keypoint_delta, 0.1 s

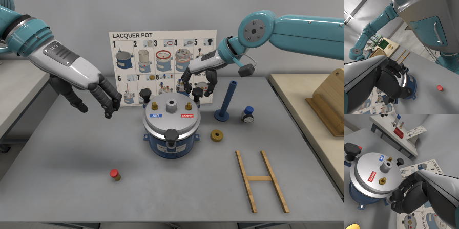R 82 334 381, 1 100 0, -93 1 37, 44, tips 15 17 124, 21 76 126, 4 76 125. L -162 248 223, 0 100 0, -98 0 18, 43, tips 16 -18 124, 22 -76 125, 4 -76 125. Base. Head 0 50. Camera 1282, 0 77 64, 100 0 0

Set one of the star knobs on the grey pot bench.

R501499500486500481509500519t500500500i500500500m500500500 L500500500495500501504500500t500500500m500500500 B500500500 E500501
